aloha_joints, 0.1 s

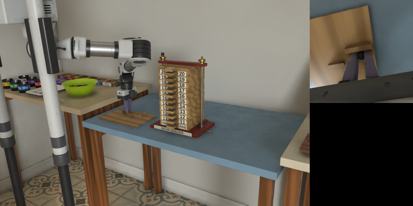R joints 53 86 -112 104 81 -70 146, 706 -17 21, -1 0 -100, 100 -5 -1, 14. Torso joints 674. Base. Camera -507 -945 535, 81 50 -30, 52 -85 -4
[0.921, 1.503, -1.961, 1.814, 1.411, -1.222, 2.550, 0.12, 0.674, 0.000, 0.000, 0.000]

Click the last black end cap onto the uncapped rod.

[0.927, 1.516, -1.945, 1.827, 1.424, -1.236, 2.551, 0.00, 0.674, 0.000, 0.000, 0.000]
